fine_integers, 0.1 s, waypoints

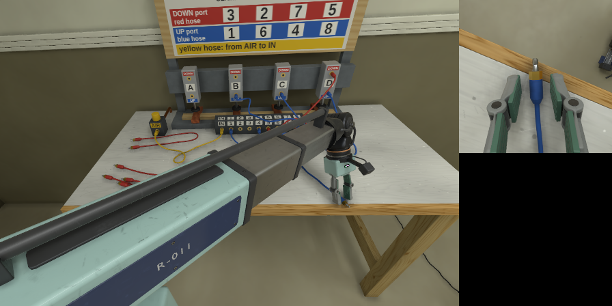R 475 -553 21, -38 -18 -91, -41 91 0, 32. Base. Camera 27 -236 563, 78 4 -62, 2 -100 -5
47518,-55323,2092,5713,-26537,1291,3194,0,0,0

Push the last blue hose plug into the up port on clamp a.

47562,-55322,2065,5714,-26544,1296,0,-34,-6,1
